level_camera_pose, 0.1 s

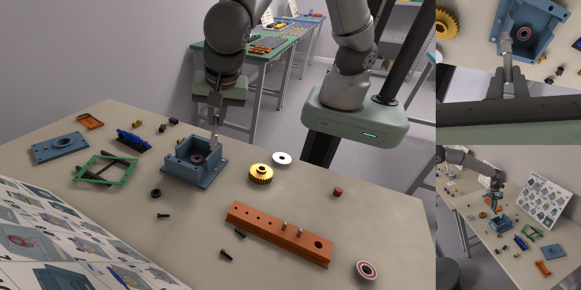R 5 274 482, -5 95 32, -100 -7 3, 13. Base. Camera 421, 2 59 81, 100 -4 0
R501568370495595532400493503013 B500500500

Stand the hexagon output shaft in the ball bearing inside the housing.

R495567370496580560400496499000
